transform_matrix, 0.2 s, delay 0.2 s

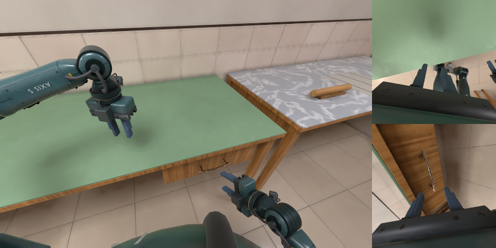R 408 -81 756, 65 56 -51, -47 -24 -85, 50. L 397 268 964, 0 -1 -100, -1 -100 1, 34. Base. Camera 113 15 1274, 75 14 -65, 18 -98 0
right matrix: 0.604 -0.465 0.647 0.408 -0.790 -0.244 0.563 -0.081 -0.104 -0.851 -0.515 0.756; gripper: 0.050
left matrix: 1.000 -0.008 -0.003 0.397 -0.008 -1.000 -0.005 0.268 -0.003 0.005 -1.000 0.964; gripper: 0.034
base: 0.000 0.000 0.000

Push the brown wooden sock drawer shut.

right matrix: 0.607 -0.464 0.645 0.395 -0.788 -0.244 0.566 -0.087 -0.105 -0.852 -0.514 0.764
